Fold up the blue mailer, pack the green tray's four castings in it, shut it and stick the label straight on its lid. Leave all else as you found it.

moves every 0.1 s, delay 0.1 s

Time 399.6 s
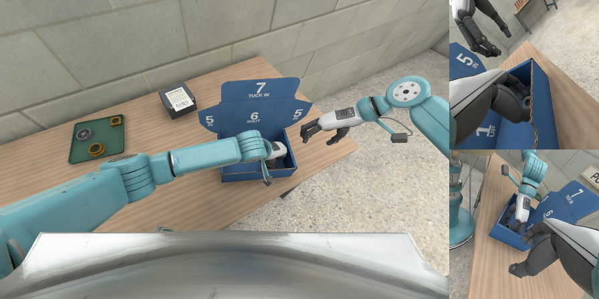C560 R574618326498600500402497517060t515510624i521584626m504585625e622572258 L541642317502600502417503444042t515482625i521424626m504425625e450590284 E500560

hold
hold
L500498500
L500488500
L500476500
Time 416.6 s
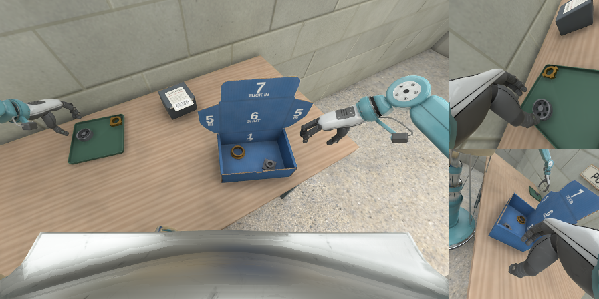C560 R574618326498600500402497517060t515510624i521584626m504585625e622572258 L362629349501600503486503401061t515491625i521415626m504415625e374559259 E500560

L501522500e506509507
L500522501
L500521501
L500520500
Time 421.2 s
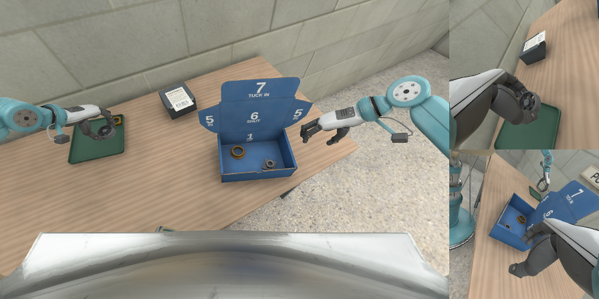C560 R574618326498600500402498517060t515510624i521584626m504585625e622572258 L401624338500600503461503408044t515483624i521423625m504424625e370552251 E500560

L553496485500511500500
L553497485500510500500
L554497485500510499500
L553496486500510499500
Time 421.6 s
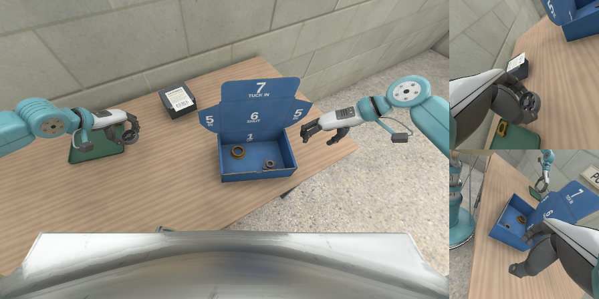C560 R574618326498600500402498517060t515510624i521584626m504585625e622572258 L424622332501600502447502415044t515483624i521423625m504424625e371556253 E500560

L553496486500510500500
L553496486500510500500
L553496485499511499500
L553496485499511499500
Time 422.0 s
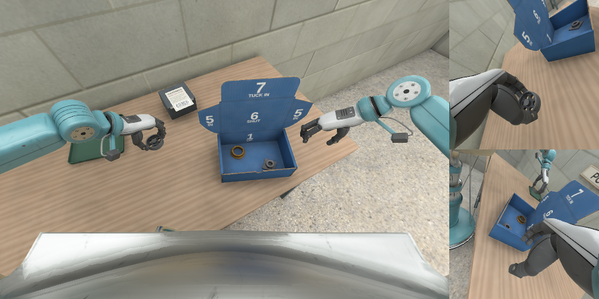C560 R574618326498600500402498517060t515510624i521584626m504585625e622572258 L449621325501600502434503425044t515483624i521423625m504424625e378565262 E500560

L553496486500511500500e523518524
L553497487500511500500e526517526
L554497487500512500500
L554498489500510500500
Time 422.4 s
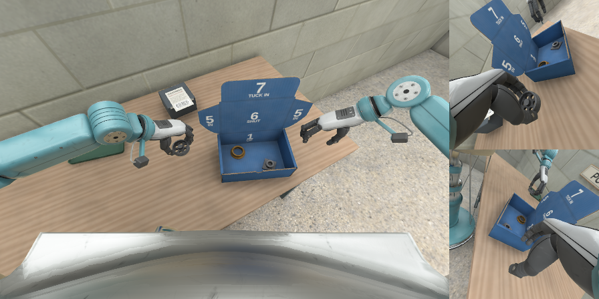C560 R574618326498600500402498517060t515510624i521584626m504585625e622572258 L469620320502600502424502435044t515483624i521423625m504424625e386571270 E500560

L554498491500508499500
L555499492500507499500
L555499494500508500500
L555499495500508500500
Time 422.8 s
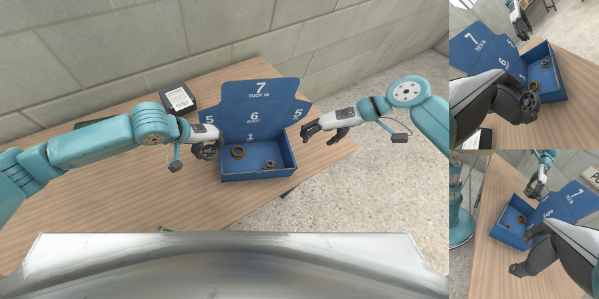C560 R574618326498600500402498517060t515510624i521584626m504585625e622572258 L495619316502600501415502447044t515483624i521423625m504424625e407580283 E500560

L552503496500508499500
L539516497501506499500
L524531498501504500500i500522495
L511540498
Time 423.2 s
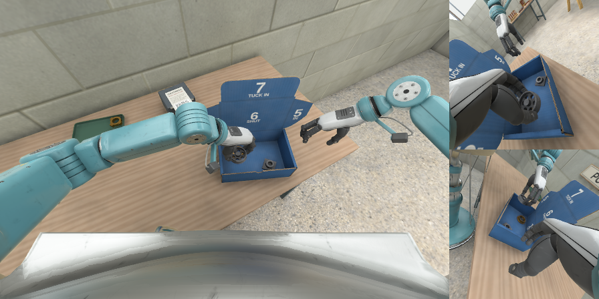C560 R574618326498600500402498517060t515510624i521584626m504585625e622572258 L513622315502600501411503455044t515483624i521423625m504424625e420583287 E500560

L503541499e504511490
L499534500
L499525500
L499517500
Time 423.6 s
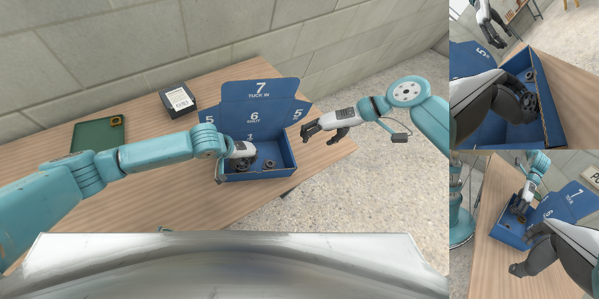C560 R574618326498600500402498517060t515510624i521584626m504585625e622572258 L516638314502600501410502457044t515483624i522423625m504424625e423588283 E500560

L500513500
L500507500
L500502500
hold
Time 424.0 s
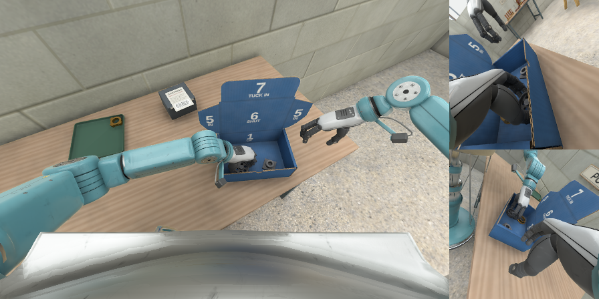C560 R574618326498600500402498517060t515510624i521584626m504585625e622572258 L516644314502600502410503457044t515483624i522424625m504425625e424590282 E500560

hold
Lt501483497i499511499m500505499
Lt499500500i500501500m500501500
Lt500501500i500499500m500499500
Lt500501500i500499500m500498500
Lt500501500i500498500m500498500
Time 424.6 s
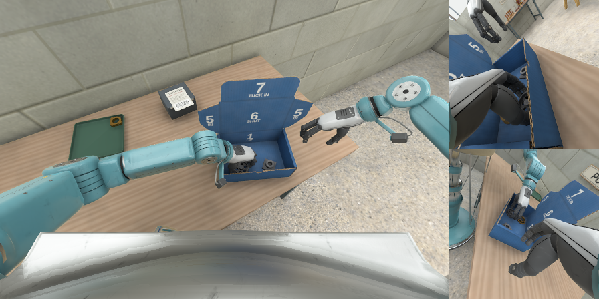C560 R574618326498600500402497517060t515510624i521584626m504585625e622572258 L516644314502600502410503457049t515486625i522421626m504422625e424590282 E500560

Lt500502500i500497500m500497500
Lt501508499i500491499m500491500
L500501500t501510499i499490499m500490500
Lt500506500i499495500m500494500
Lt500501500
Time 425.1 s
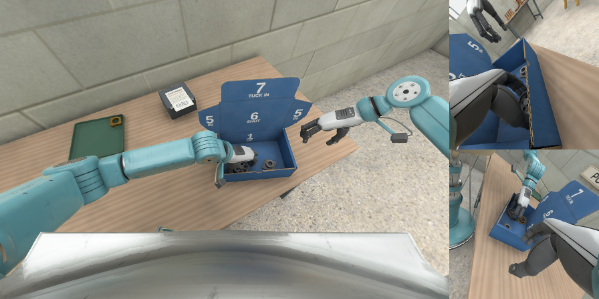C560 R574618326498600500402497517060t515510624i521584626m504585625e622572258 L516644314502600501410503457066t515494624i522412625m504413625e424590282 E500560

L500493500
L500481500i500501500
L500469500
L500460500
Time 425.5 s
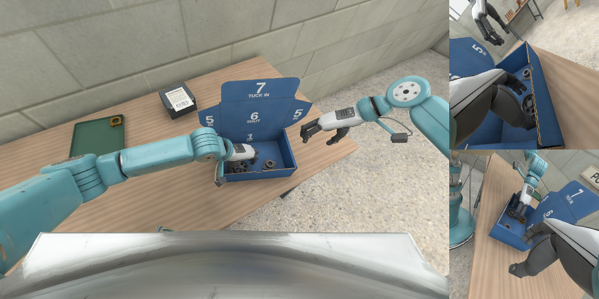C560 R574618326498600500402497517060t515510624i521584626m504585625e622572258 L516637314502600502410503457065t515493624i521413625m504413625e423588283 E500560

L496457500
L489457501500499500500
L475468503499497500500
L458484504499495500500
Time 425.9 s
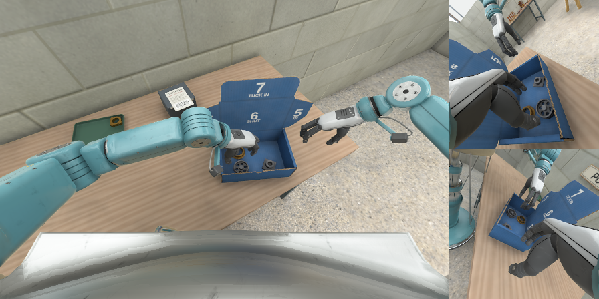C560 R574618326497600500402497517060t515510624i521584626m504585625e622572258 L512621314503600502411503455065t515493624i521413625m504413625e420584287 E500560

L447496505500494500500e453487485
L444500505500494500500
L444501507500494500500
L445502511500495501500
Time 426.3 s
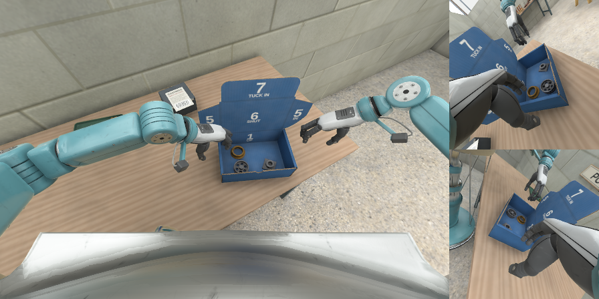C560 R574618326497600500402497517060t515510624i521584626m504585625e622572258 L488619317503600502415503447065t515493624i521413625m504413625e398577278 E500560

L446503516500494501500
L447503520499491500500
L448504523499489500500
L449505525500490500500
